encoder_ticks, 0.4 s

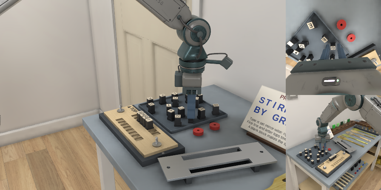R joints -7 54 -12 79 13 49 20, 668 2 37, -1 0 -100, -47 -88 0, 24. Torso joints 481. Base. Camera 283 -721 440, 30 87 -39, 94 -34 -5
1963,2660,1912,2949,2195,2606,2273,24,481,0,0,2048

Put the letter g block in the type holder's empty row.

1963,2663,1913,2955,2196,2592,2273,0,481,0,0,2048
